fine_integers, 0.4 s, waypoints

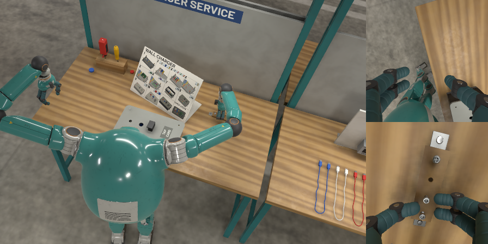R 497 -491 22, 0 0 -100, -100 -1 0, 19, tips 0 -18 129, 12 18 131, -12 17 131. L 288 398 317, 0 0 -100, 84 -54 0, 55, tips 0 37 146, 12 -36 147, -12 -35 146. Base. Camera -805 -202 1737, 58 -3 -81, 5 -100 8
49720,-49103,2162,-22269,22146,35,1883,0,-1843,12893,1152,1761,13074,-1151,1739,13068,28832,39831,31736,27577,14971,29,5508,0,3682,14565,1152,-3550,14657,-1151,-3520,14619,0,0,0

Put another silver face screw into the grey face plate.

49727,-49107,1261,-22258,22130,-4,1890,0,-1835,12895,1152,1793,13067,-1151,1766,13082,28795,39826,31771,27574,14971,41,5495,0,3653,14571,1152,-3498,14659,-1151,-3487,14622,-17,-1,0
